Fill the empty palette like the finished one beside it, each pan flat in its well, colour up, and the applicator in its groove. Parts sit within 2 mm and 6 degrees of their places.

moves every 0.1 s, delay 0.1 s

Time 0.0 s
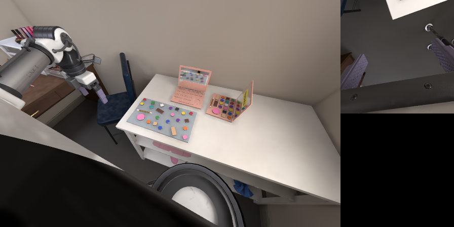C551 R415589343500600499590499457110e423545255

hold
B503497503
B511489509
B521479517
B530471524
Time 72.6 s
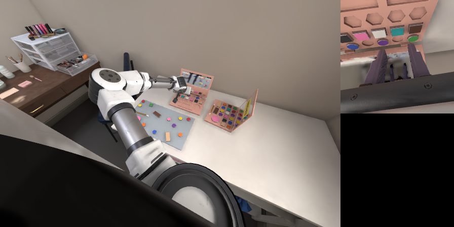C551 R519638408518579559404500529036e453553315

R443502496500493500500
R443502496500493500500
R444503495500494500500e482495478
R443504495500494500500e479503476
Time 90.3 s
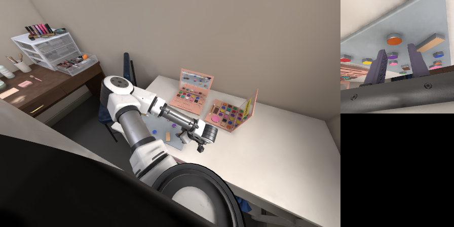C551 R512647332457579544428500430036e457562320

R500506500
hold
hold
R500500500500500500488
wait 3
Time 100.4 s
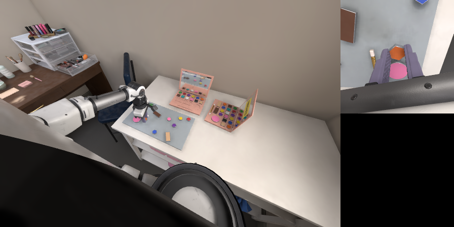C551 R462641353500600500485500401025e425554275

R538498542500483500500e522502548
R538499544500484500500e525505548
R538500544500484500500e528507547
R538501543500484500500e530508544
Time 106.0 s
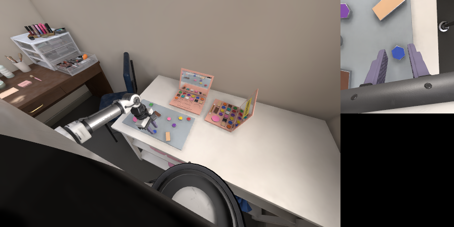C551 R477645334535593488466501406036e419570261

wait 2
R501506500
R503512500500499500500
R503514500
R502512500
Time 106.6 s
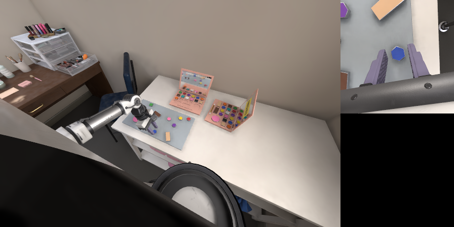C551 R477647334535593488467500406036e419572262

R501507500
R500503500
hold
R500500500500500500487
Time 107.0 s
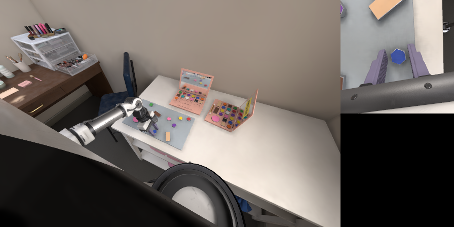C551 R477650334536593488467500405036e419574262

hold
hold
hold
hold
hold
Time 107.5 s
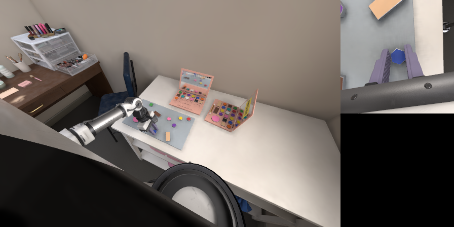C551 R477650334536593488467500405025e419574262

R500500500500500500497
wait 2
R499491500500500500495
R500481502500499500500e501487501
R507473512500493500500
R516473524499486500500
R524480538499482500500e507492530
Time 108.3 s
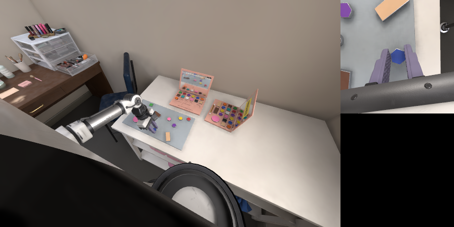C551 R478645335536593489471500404025e419570263

R529490546500482499500e511493539
R531497550500482499500
R531499551500482500500
R531498551501482500500e520498545
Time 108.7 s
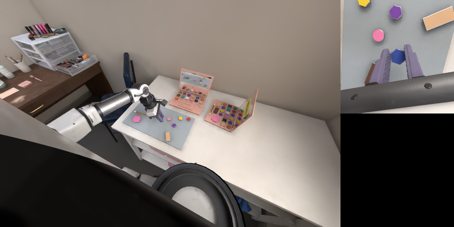C551 R489639352538593497495499400025e423567277

R531500551501482500500e522496543
R531502550501482500500e524496541
R531504550500482500500e527499541
R530505551500483500500e530502541
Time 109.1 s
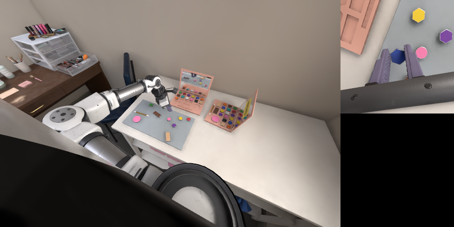C551 R501639373537593507520499402025e432567295

R530506551500483500500e533502540
R530508550501482500500e535503538
R528510547501483500500e535505534
R522511538501486500500e530506527
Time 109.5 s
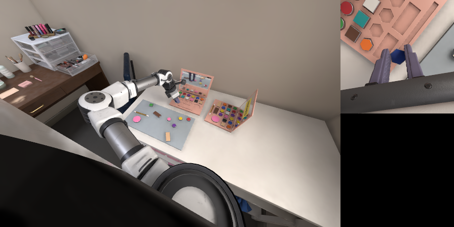C551 R513641394534593515543499410025e445568311

R516511528500490500500e524504519
R508507515500494500500e513503510
hold
hold
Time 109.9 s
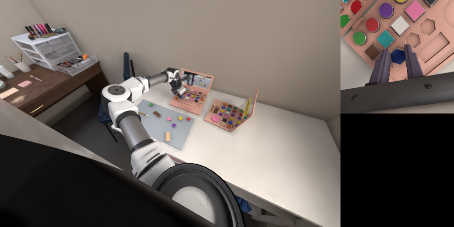C551 R521644406531593520556499417025e455570320

hold
hold
R499508500500500501500
R499514499
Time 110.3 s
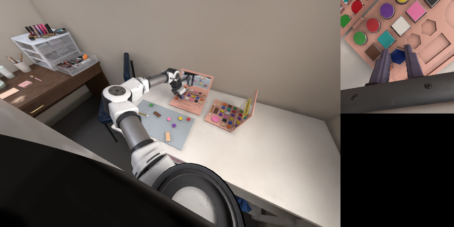C551 R520645406531593521556500417025e455570320

R500516499
R500510500
R500505500
hold
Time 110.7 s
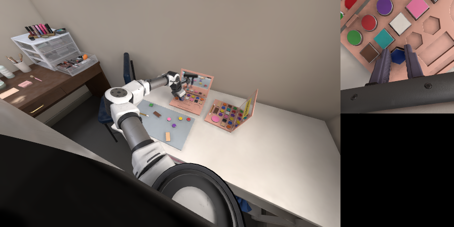C551 R520650406531593521556500417025e455573320

hold
R500503500500500500510
R500503500500500500505
hold
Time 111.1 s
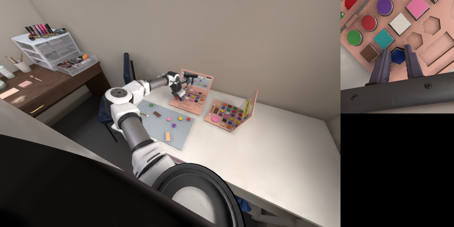C551 R520650406531593521556500417025e455573321

hold
hold
hold
hold
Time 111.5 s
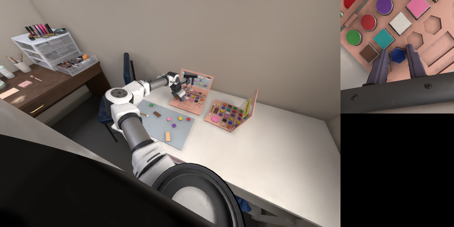C551 R520650406531593521556500417030e455573320

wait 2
R500491500
R499481498500499500506
R498472488500494500500e490474490
R497471474500490500500
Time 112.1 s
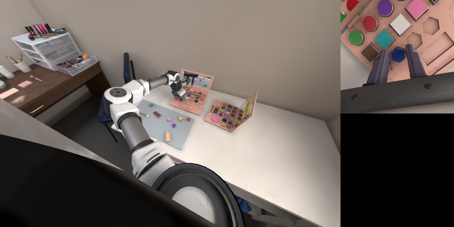C551 R520647405531593521556500417030e455572320

R497480459500488500500
R497491450500488499500e477467472
R496501445500488499500
R496506445500488499500
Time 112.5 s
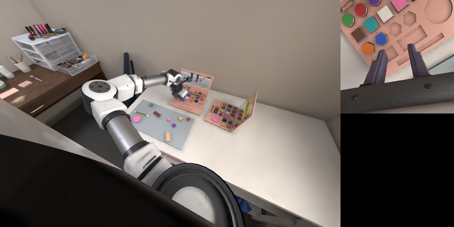C551 R519639391527593526569500427036e447558311

R496511445499488500500e481488475
R496513448499489500500e482499478
R497512459500491499500e486503483
R498509471500493499500
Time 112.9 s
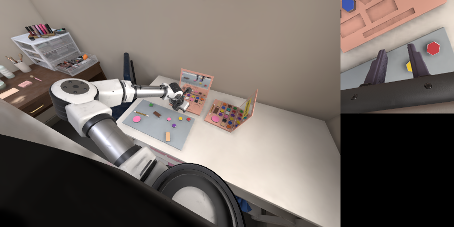C551 R517643369522593530580500440036e440552301

R499505484
hold
hold
hold
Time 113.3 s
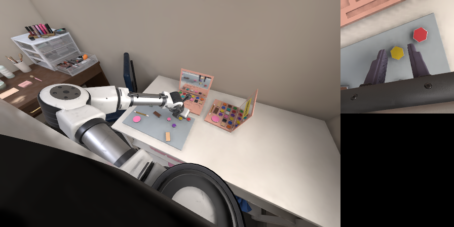C551 R516646361521593531583500445036e437552298

R500508503
R499514504
R500516503
R500512502
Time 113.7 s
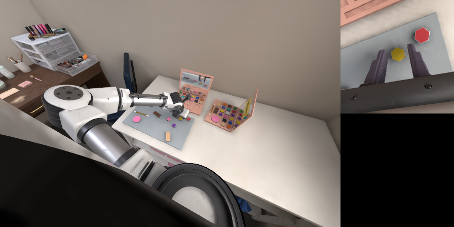C551 R516648362521593531583500445036e437554299

R500507501
hold
hold
R500500500500500500487
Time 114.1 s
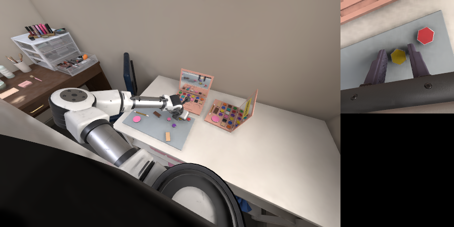C551 R516652362521593531583500445036e437557300

hold
hold
hold
hold
